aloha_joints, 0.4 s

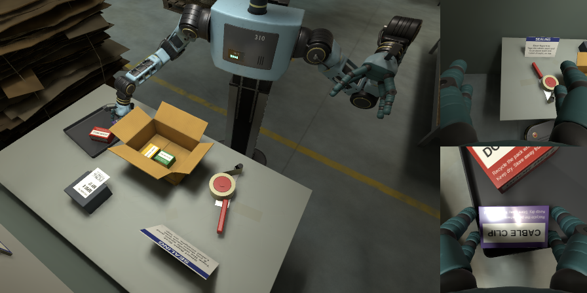R joints -34 33 30 103 36 -63 105, 321 -544 33, 32 -19 -93, -50 -86 1, 91, tips 19 -53 131, 19 54 131, -19 54 131, -19 -55 131. L joints -7 53 69 141 -84 98 -77, 351 358 508, 81 -26 -53, -27 -96 6, 112, tips 19 66 131, 19 -66 131, -19 -66 131, -19 66 131. Torso joints 759. Base. Camera 930 145 914, -59 -17 -79, -32 95 4
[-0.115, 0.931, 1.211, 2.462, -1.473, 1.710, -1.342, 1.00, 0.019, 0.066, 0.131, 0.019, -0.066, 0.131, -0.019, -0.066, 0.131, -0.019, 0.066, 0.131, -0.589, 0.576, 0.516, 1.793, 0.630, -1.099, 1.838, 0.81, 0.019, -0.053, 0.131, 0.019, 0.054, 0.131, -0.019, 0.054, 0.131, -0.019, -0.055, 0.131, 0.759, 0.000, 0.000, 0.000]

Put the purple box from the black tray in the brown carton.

[-0.115, 0.931, 1.212, 2.462, -1.473, 1.710, -1.342, 1.00, 0.019, 0.066, 0.131, 0.019, -0.066, 0.131, -0.019, -0.066, 0.131, -0.019, 0.066, 0.131, -0.589, 0.576, 0.517, 1.793, 0.630, -1.099, 1.837, 0.68, 0.019, -0.045, 0.131, 0.019, 0.047, 0.131, -0.019, 0.047, 0.131, -0.019, -0.048, 0.131, 0.759, 0.000, 0.000, 0.000]
